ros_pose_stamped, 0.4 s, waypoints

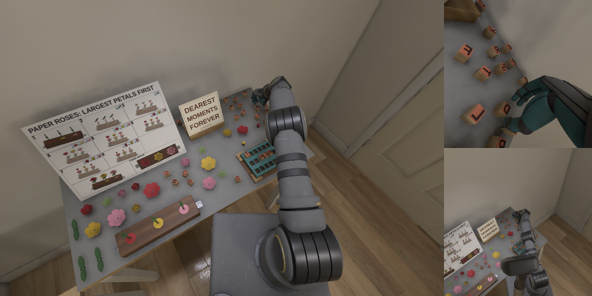R 699 -3 45, 11 -17 -98, 82 57 0, 31, tips 12 18 104, 20 61 106, 5 62 106. Base. Head 1 57. Camera 10 160 737, 54 1 -84, 1 -100 0
pose: {position: {x: 0.6991, y: -0.0028, z: 0.0449}, orientation: {x: 0.462, y: 0.881, z: -0.049, w: 0.090}}
gripper: {position: 0.0306}
thumb: {thumb_x: 0.0123, thumb_y: 0.0181, thumb_z: 0.1040}
index: {index_x: 0.0199, index_y: 0.0610, index_z: 0.1055}
middle: {middle_x: 0.0050, middle_y: 0.0616, middle_z: 0.1056}
base: {forward: 0.0000, left: 0.0000, turn_left: 0.000}
head: {pan: 0.014, tilt: 0.999}

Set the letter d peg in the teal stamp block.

pose: {position: {x: 0.7004, y: 0.0001, z: 0.0280}, orientation: {x: 0.458, y: 0.883, z: -0.049, w: 0.091}}
gripper: {position: 0.0224}
thumb: {thumb_x: 0.0123, thumb_y: 0.0221, thumb_z: 0.1050}
index: {index_x: 0.0199, index_y: 0.0551, index_z: 0.1055}
middle: {middle_x: 0.0050, middle_y: 0.0556, middle_z: 0.1056}
